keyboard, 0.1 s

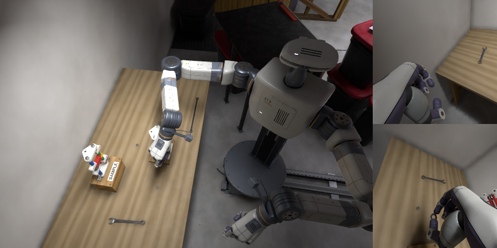R -142 985 464, 0 100 1, -59 1 -80, 3, tips 17 33 106, 18 59 107, 7 43 69, -10 41 61, -21 40 55. L 118 879 173, -28 93 23, 71 4 71, 14, tips 17 -26 107, 17 -68 108, 6 -43 74, -10 -40 66, -22 -39 60. Base. Camera 1157, -3 83 56, 100 4 0

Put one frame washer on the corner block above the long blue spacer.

R> a9 r11 w18 x2
